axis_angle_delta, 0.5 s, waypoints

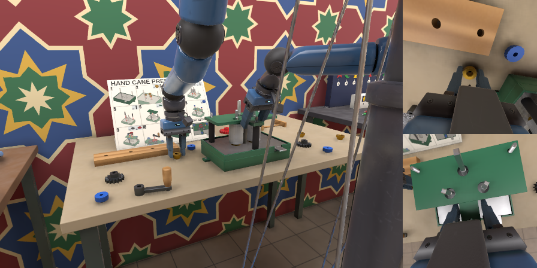R 369 -42 134, 50 0 -87, 0 -100 0, 51. L 494 186 23, 0 0 -100, 0 -100 0, 35. Base. Camera -300 420 337, 88 -37 -29, -39 -92 -2

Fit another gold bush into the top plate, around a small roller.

right position: -0.6 0.0 1.0; rotation: 0.46 -0.80 -0.38 0.3; gripper: 5.1
left position: 0.0 0.0 1.3; rotation: -0.61 -0.79 -0.08 0.1; gripper: 2.1
base: 0.0 0.0 0.0
